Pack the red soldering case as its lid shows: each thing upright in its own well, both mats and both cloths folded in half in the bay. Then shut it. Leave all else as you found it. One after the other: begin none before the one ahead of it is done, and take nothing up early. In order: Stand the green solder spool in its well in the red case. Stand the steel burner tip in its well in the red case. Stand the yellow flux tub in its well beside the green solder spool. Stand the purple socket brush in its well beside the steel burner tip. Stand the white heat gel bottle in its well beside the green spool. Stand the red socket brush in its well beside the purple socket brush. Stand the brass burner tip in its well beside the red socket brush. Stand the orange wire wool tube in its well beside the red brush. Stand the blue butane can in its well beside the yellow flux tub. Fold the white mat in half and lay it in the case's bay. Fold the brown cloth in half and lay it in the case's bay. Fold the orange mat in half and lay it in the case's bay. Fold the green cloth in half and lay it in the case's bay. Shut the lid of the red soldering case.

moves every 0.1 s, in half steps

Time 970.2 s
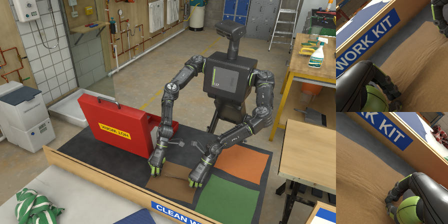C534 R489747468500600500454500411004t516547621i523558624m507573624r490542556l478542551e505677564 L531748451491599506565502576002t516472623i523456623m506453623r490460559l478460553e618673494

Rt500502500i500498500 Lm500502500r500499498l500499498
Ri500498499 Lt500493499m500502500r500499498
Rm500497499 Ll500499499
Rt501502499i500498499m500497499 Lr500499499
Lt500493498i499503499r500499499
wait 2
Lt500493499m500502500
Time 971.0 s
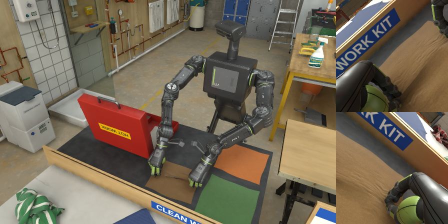C534 R489747469500600500454500411001t516548621i523558624m507570624r490543556l478542551e505677564 L531748450491599506565502576000t516470623i523455624m506456624r490457556l478458551e618673494

hold
hold
Lt500492498m500502499
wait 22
R501498504t500498501i500499500m500501501r500500501 Lt501486496i498506497m499505497r500500501
R501496504t500486503i500509501m500504501r500499502l500500502 Lt501481493i497508496m498507495
Rt500476503i501517501m500508501r500498505l501497505
Rt500470502i500518501m500509501r500498508l501498504 Lt501481493r499499500
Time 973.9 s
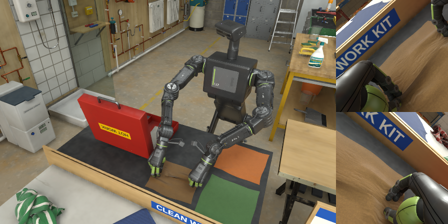C534 R489747469500600500454501411016t516538623i523565625m507573624r490541558l478541553e505677564 L531748451491599506565502576000t516469623i524455624m507456623r490458556l478458551e618673494

R501498504t499471501i500518500m500507501l500499503
Rt499477500i500514500r500500504l500500502
Rt499491500i500511500m500503501r500500502 Lm498508496
Rt500501500m500503501l500500502
R501496504t500505500i500499500m500504501r500500501 Lr500500499
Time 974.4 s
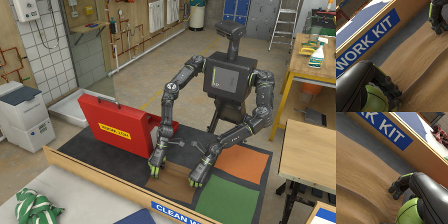C534 R489747469500600500454501411056t515511624i523585625m506577625r490540566l478540558e505677564 L531748450491599506565502576000t517468623i524455624m506457623r489457556l478458551e618673494

R501494504t500507500i500498500m500500501l501499502
R501490504t500509499i500495500m500496499r500500498l501500500
R501482504t501513499i500494500m500493499r500500497l501500498
R501476504t500498500i500497500m500502500r500500501l500500501
R501472504r500500502 L501494502
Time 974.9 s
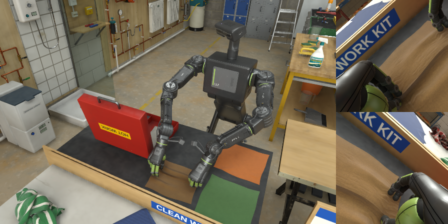C534 R489743469500600500454501411043t515520624i523579625m507576625r490540565l479539558e503675565 L531748450491599506565502576000t517468623i524455624m505458623r490457556l478458551e618673494

R501472504l500500502 L501492502
R501472502 L501490502
R502474501 L503490503
R501480504 L503488503
R501486504 L502486501
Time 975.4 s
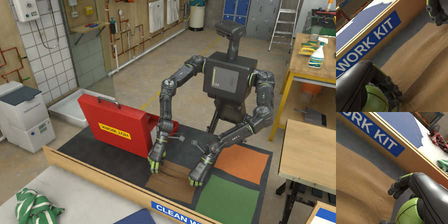C534 R489738469500600501454501411050t515514624i523579625m507579625r490540566l479539559e501672566 L531746450491599506565502576000t517468623i524455624m505458623r490457556l478458551e618672493

L501484502
L501482504
L501482504
L501482504e496488499
L501482504
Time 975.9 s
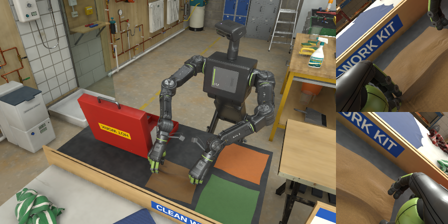C534 R489737469500600501454501411050t515514624i523579625m507579625r490540566l479539559e501672566 L531742450491599506565502576000t517468623i524455624m505458623r490457556l478458551e619669493

L501482504
L501484502
L501488502
hold
hold
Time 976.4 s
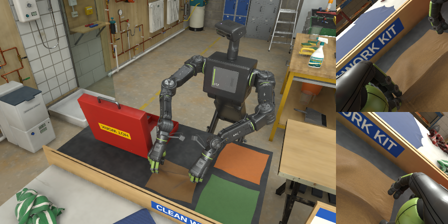C534 R489737469500600501454501411050t515514624i523579625m507579625r490540566l479539559e501672566 L531739450491599506565502576000t517468623i524455624m505458623r490457556l478458551e620667492

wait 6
R502498506t500502500i500499500m500499500
R505502509t500504500m500498500 L503494503
R508508512t501510499i500496500m500496499r500500498l500500499 L501492504
R508514514t500503500i500499500m500498500r500500499l501500500 L501492502
R506518513t500508499i500495500m500496499r500500498l500500499 L501492502
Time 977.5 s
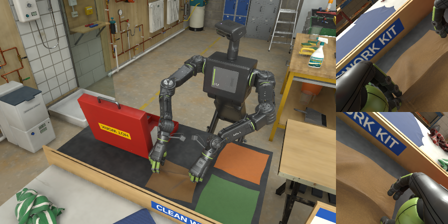C534 R490739470500600501454501411042t515520624i523577625m506577625r490540565l478539559e499672567 L531739450491599506565502576000t517468623i524455624m505458623r490457556l478458551e620667492

R504522507t499496500i500499500m500500501r500500501l500500501e508508498
R503522503 L501492504
R502518501t500495501 L503492503
R501516504 L502492501
R501510504498500501500 L501492504
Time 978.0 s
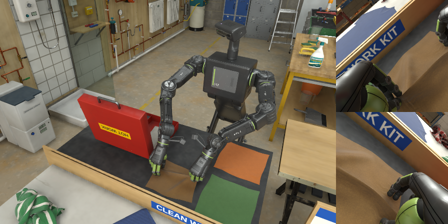C534 R490746471500600501454501411043t515518624i523576625m507576626r490540566l478539560e501675567 L531737450491599506565502576000t517468623i524455624m505458623r490457556l478458551e620666492

R501508504
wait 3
Rm500500499
L501496502
hold
R504498505
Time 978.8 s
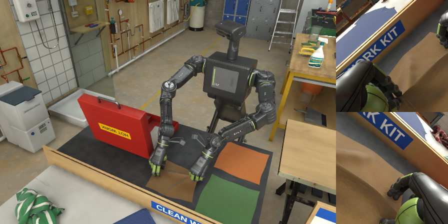C534 R490747471500600500454500411043t515518625i523576625m507576625r490540566l478539560e501676567 L531737450491599506565502576000t517468623i524455624m505458623r490457556l478458551e620666492

Rt500499500
R501498504m500500501
hold
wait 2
Rm500501500
Rt500504500i500497500m500496500
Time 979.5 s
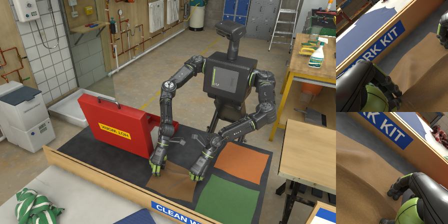C534 R490747471500600500454500411044t515517624i523576625m507576625r490540566l478539560e501676567 L531737450491599506565502576000t517468623i524455624m505458623r490457556l478458551e620666492

Rt500505500i500495500m500495500
R501500504t500505500
Rt500505500i500496500m500494500
Rt500505500i500496500m500494500
Rt500505500i500496500
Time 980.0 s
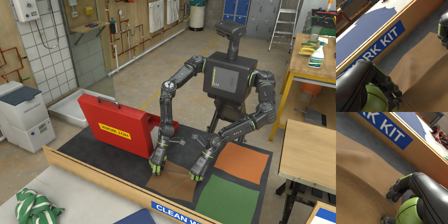C534 R490747471500600500454500411031t515524625i523569625m507571626r490540566l478539560e501676567 L531737450491599506565502576000t517468623i524455624m505458623r490457556l478458551e620666492

Rt500505499i500496500m500494499
Rt500505500i500496500m500494499
Rt500505500i500496500m500494499
Ri500495500m500495500
Rt500505500i500495500m500495500
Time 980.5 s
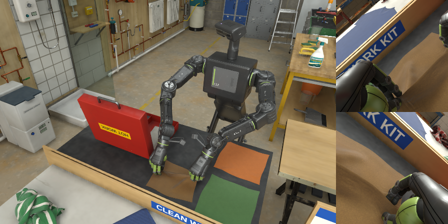C534 R491747471500600500454500411019t515529625i523562625m507564625r490540566l478539560e501676567 L531737450491599506565502576000t517468623i524455624m505458623r490457556l478458551e620666492

Rt500505500i500495500m500495500
Rt500506500i500495500m500495500
Rt500507499i500495500m499495500
Rt500503499i500495500m500495500
Ri500495500m500495500
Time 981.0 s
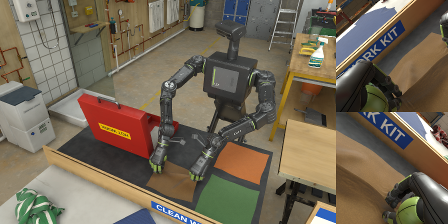C534 R491747471500600500454500411010t515531625i524556626m506557625r490540566l478539560e501676567 L531737450491599506565502576000t517468623i524455624m505458623r490457556l478458551e620666492

Ri500495500m500495500
Ri500494500m500495500
Ri500494499m500494500
Rm500494500
Rt500503499m499498499
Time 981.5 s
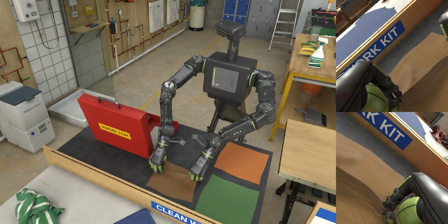C534 R490747471500600500454500411003t515532625i524549625m507551627r490540566l478539560e501676567 L531737450491599506565502576000t517468623i524455624m505458623r490457556l478458551e620666492

Rt501513497i498494498m499494497r500500498l501500499
Rt502521493i497490496m499491494r500500497l501500497
Rt503524491i496489495m499489493
Rt503523491i496489495m498489494r500500497l501500497
Rr500500497l501500498
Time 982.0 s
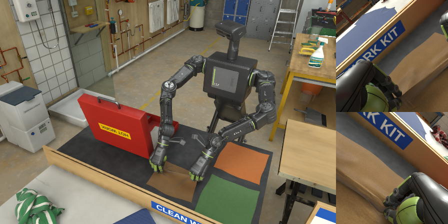C534 R491747471500600500454500411000t515537624i526547625m504548624r490540562l479539556e501676567 L531737450491599506565502576000t517468623i524455624m505458623r490457556l478458551e620666492

R501502504l501500498
Rr500500497l500500498
Rl500500498
Rr500501497l500500498
Rl500501498
Rr500501498
Rr500501498l500501499
Rl500501499
Rr500501499
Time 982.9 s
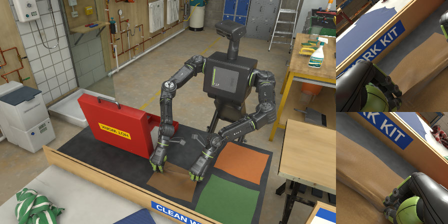C534 R491747471500600500454500411000t515537624i526546624m502547624r490541557l478541552e501676567 L531737450491599506565502576000t517468623i524455624m505458623r490457556l478458551e620666492

Rr499502499l500501499
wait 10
R501494504
R501486504500498500500 L502496501
R501478504 L502492501
R501470504 L502490501
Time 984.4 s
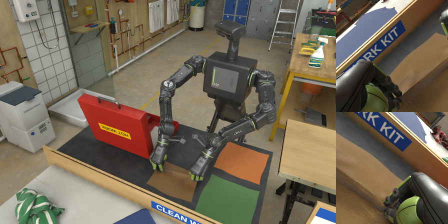C534 R491744471500600500455500411000t515538624i526546624m502547624r490543556l478542551e500675567 L531736450491599506565502576000t517468623i524455624m505458623r490457556l478458551e620666492

R501462504500498500500 L502490501
R501458504 L502490501
R503458503499498498500 L502488501502500499500
R503458503 L502484501
R503460503 L502476501
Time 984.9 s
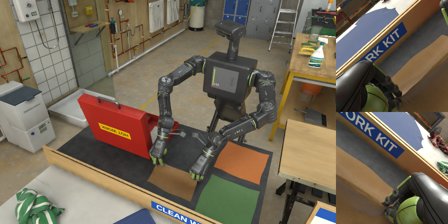C534 R491734471501600500456500410000t515538623i526546624m502547624r490543556l478542551e497669569 L531733450491599507565501576000t517468623i524455624m505458623r490457556l478458551e621665492

R505462503e499476498 L503468503499502498500
R505462505 L505464503
R505462505 L505462503500502500500
R505464505500502500500 L505464503
R505466505 L505464503
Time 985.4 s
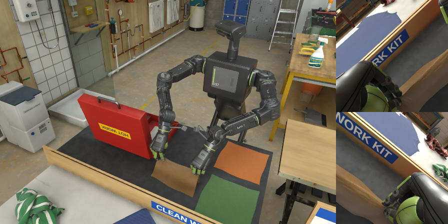C534 R492725472501600500456500410000t515538623i526546624m502547624r490543556l478542551e495663570 L532725450492599506566501575000t517468623i524455624m505458623r490457556l478458551e623660491

R505468505 L503468503
R503472503 L503472503500502500500
R503482503 L503480503
hold
L501498502
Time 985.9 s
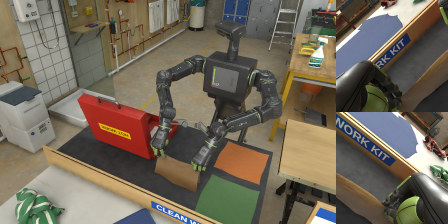C534 R493720472501600500456500410000t515538623i526546624m502547624r490543556l478542551e494660571 L533719450492599506567501574000t517468623i524455624m505458623r490457556l478458551e625658491

R501496502
hold
hold
hold
hold
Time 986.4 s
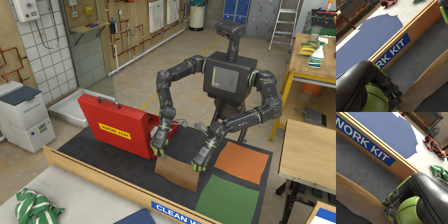C534 R493720472501600500456500410000t515538623i526546624m502547624r490543556l478542551e494660571 L533719450492599507567501574000t517468623i524455624m505458623r490457556l478458551e624658491

hold
hold
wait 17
R506488507500502500500 L505486505e500492500
R511476509500504500500 L508476506500502500500e506484500
R514468513500504500500 L512468505500504500500
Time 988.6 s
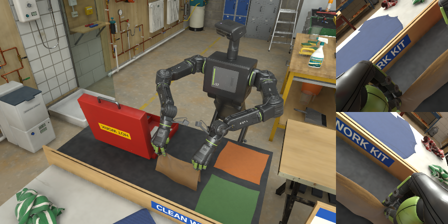C534 R494717473501600500454500411000t515538623i526546624m502547624r490543556l478542551e494659571 L534716450492599507568501573000t516468623i524455624m505458623r490457556l478458551e626655490

R517466516500506500500 L514466507500506500500
R522460519500508500500 L515460508500508500500
R529462523500510500500 L520460511500510500500
R539466531500512500500e496472507 L525466514500514500500
R548472539500516500500e496468509 L529472515500516500500
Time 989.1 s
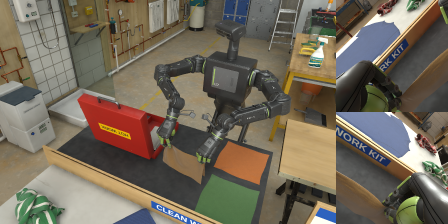C534 R501708478501600499447500415000t515538623i526546624m502547624r490543556l478542551e491652574 L538708452492599507574501568000t516468623i524455624m505458623r490457556l478458551e632652490

R553480544499518498500 L532482518500518500500
R553488544499518498500 L532488520500518500500
R555490543502520499500 L532492518502518499500
R555492543502520499500 L530492519502520499500
R558492544499518498500e512484491 L531492521500520500500
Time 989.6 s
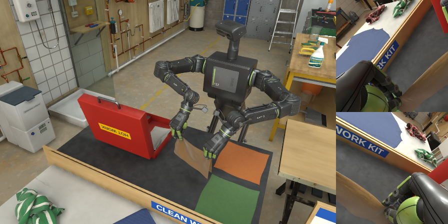C534 R517705491501600498431500428000t515538623i526546624m502547624r490543556l478542551e491647575 L547705457494599509585501552000t516468623i524455624m505458623r490457556l478458551e643652489

R558490544499518498500 L531492523500518500500
R560490544501520498500 L529492523502518499500
R559492542501520498500 L529492521501520498500e521496502
R559492540500518500500 L529492521499520498500e526500503
R557492541500518500500 L527490524500518500500e526502503
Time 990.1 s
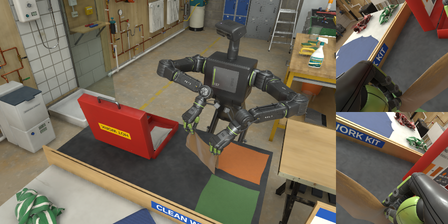C534 R533703502502600497419499441000t515538623i526546624m502547624r490543556l478542551e496644571 L556703462496599509593500536000t516468623i524455624m505458623r490457556l478458551e652652490

R556492539502518499500 L525492524502518499500e521506502
R552492538502518499500 L523492523500518500500e519504503
R546492533499516498500 L520492521500516500500e515504502
R541494528499514498500 L518492520500512500500
R538494525500512500500 L515492519502512499500
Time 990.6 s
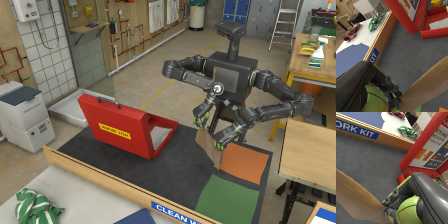C534 R546701510502600496411500454000t515538623i526546624m502547624r490543556l478542551e503642565 L562701467497599510598501522000t516468623i524455624m505458623r490457556l478458551e658653491

R533494522500510500500 L515494517501510498500
R528496519500508500500e524488487 L512494513500508500500
R523496517500506500500e519480493 L508494512500508500500
R511496511500504500500e515490494 L505496509
Re504498499
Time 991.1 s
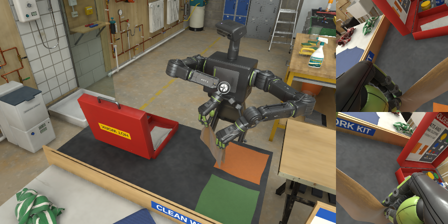C534 R552701514501600496408499460000t515538623i526546624m502547624r490543556l478542551e509639562 L565701470498599511599500516000t516468623i524455624m505458623r490457556l478458551e660653491

R499498502
hold
hold
hold
hold
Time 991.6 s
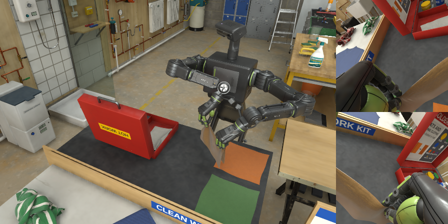C534 R552701514501600496408500460000t515538623i526546624m502547624r490543556l478542551e509639563 L565701470498599511599500516000t516468623i524455624m505458623r490457556l478458551e660654491

hold
hold
B500500494
B501500484
B502500471
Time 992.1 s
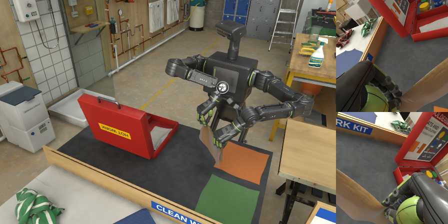C534 R549701515501600496407499463000t515538623i526546624m502547624r490543556l478542551e508639564 L560701471499599511599500513000t516468623i524455624m505458623r490457556l478458551e658654490

B502500460
B502501449
B503501440
B504500433
B504500428
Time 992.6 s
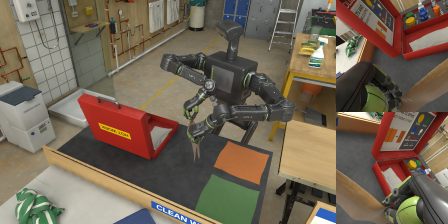C534 R529701527500600496401500484000t515538623i526546624m502547624r490543556l478542551e500639583 L531701482501599511600500491000t516468623i524455624m505458623r490457556l478458551e632654479

B503500426
B503500425
B504500425
B504501430
B503501435
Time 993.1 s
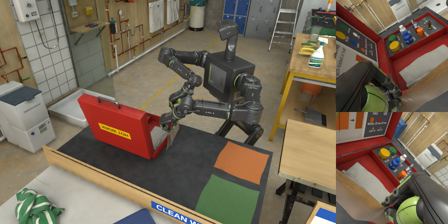C534 R511701546499600496400500510000t514538623i526546624m502547624r490543556l478542551e497639610 L500701502504599510594500466000t516468623i524455624m505458623r490457556l478458551e595654474

B503500443
B503500453
B502500463
B501500475
B500500487
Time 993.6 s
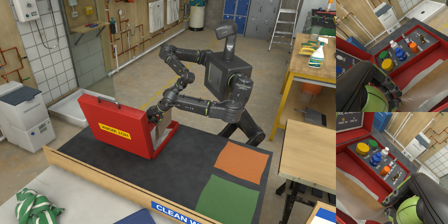C534 R501701562499600496404500526000t514538623i526546624m502547624r490543556l478542551e498639626 L483701520506599509587500450000t516467623i524455624m505458623r490457556l478458551e572654476

hold
hold
hold
hold
hold
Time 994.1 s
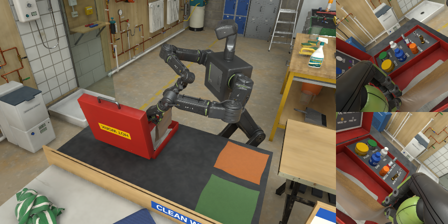C534 R501701561498600496404500527000t514538623i526546624m502547624r490543556l478542551e499639627 L483701520506599509587500450000t516467623i524455624m505458623r490457556l478458551e571654476

hold
hold
hold
hold
hold
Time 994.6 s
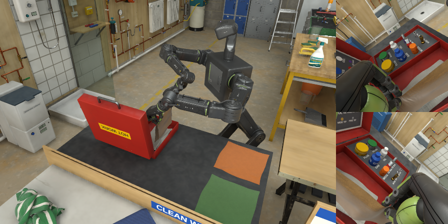C534 R501701562498600496404500527000t514538623i526546624m502547624r490543556l478542551e498639627 L483701520506599509587500450000t516467623i524455624m505458623r490457556l478458551e571654476

hold
hold
hold
hold
hold
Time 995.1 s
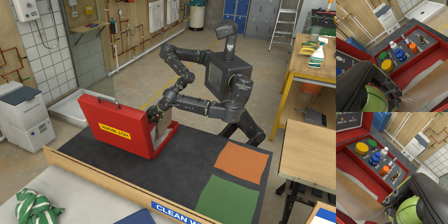C534 R501701562498600496404500527000t514538623i526546624m502547624r490543556l478542551e498639627 L483701520506599509587500450000t516467623i524455624m505458623r490457556l478458551e571654476

hold
hold
hold
hold
hold
R498504501500502500500 L496504501500502500500
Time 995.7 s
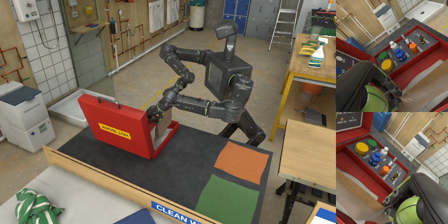C534 R501701562498600496404500527000t514538623i526546624m502547624r490543556l478542551e498639627 L483701520506599509587500450000t516467623i524455624m505458623r490457556l478458551e571654476

R497512497 L494510500498504501500
R495518495500504500500 L491516496498504501500
R494520493500506500500 L488520495498504501500
R494520493500506500500 L487520497499506502500
R494522493498506501500 L487520497499506502500
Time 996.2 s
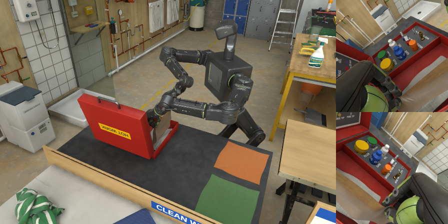C534 R499707559498600496405500531000t514538623i526546624m502547624r490543556l478542551e499643624 L480706518505600508584500446000t516467623i524455624m505458623r490457556l478458551e569656477

R494524493 L487522497498506501500
R495524495500504500500 L489522499
R496524499 L492524502500502500500
R497526503 L494524502
R491522506 L491522506
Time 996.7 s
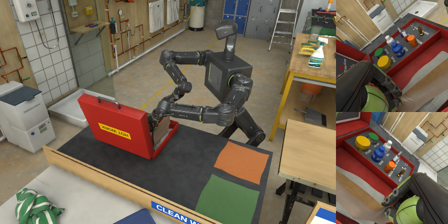C534 R497714558498600496406500533000t514538623i526546624m502547624r490543556l478542551e498648622 L477713517505600507583500444000t516467623i524455624m505458623r490457556l478458551e565660479

R486518510 L488520509
R481516513 L483514513
R479512514 L479510514
R479510514 L479510514
R479510514 L481510513
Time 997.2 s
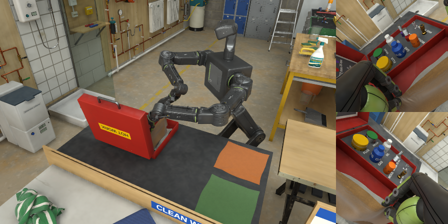C534 R492718561499600496406500533000t514538623i526546624m502547624r490543556l478542551e497650625 L471718520505600507583500444000t516467623i524455624m505458623r490457556l478458551e560663482

R481512513e496502509 L481510513
R481514513 L481512513
R481514513 L481516513
R483516513 L481516513
R482516511 L483514513
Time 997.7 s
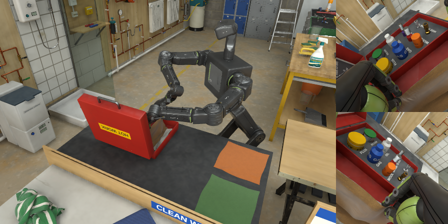C534 R486723564499600496406500533000t514538623i526546624m502547624r490543556l478542551e496652629 L465722523505600507583500444000t516467623i524455624m505458623r490457556l478458551e555665487

R481516513 L485516512e476508519
R483518513 L484518511e482506517
R486518510 L484518511
R488518509 L488518509
R490516509e499502502 L490516509
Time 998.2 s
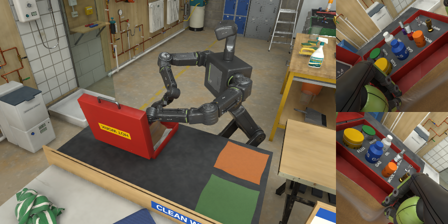C534 R482728566498600496406500533000t514538623i526546624m502547624r490543556l478542551e495655631 L461727526505600508583500444000t516467623i524455624m505458623r490457556l478458551e550668491

R492516508e499504502 L493516506
R493510506 L493510506
R497506505 L497506505
hold
hold
hold
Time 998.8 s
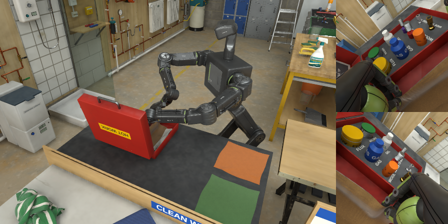C534 R480731567499600496406500533000t514538623i526546624m502547624r490543556l478542551e494656632 L460730526505600507583500444000t516467623i524455624m505458623r490457556l478458551e548669493

hold
hold
R501498502
R499498502
hold
R501498502
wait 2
R506492500 L506492500
